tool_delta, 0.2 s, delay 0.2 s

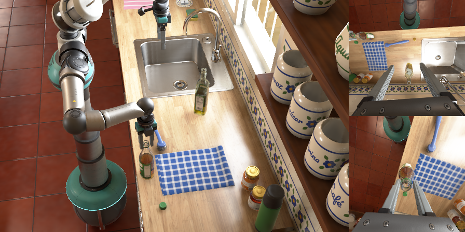R -93 1381 1144, -1 100 0, 92 1 39, 34. L -38 1127 1520, 1 100 -3, -21 4 98, 71. Camera 1599, 1 72 69, 100 -2 0

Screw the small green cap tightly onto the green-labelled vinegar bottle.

R488500463500500496518 L532436564532507462478
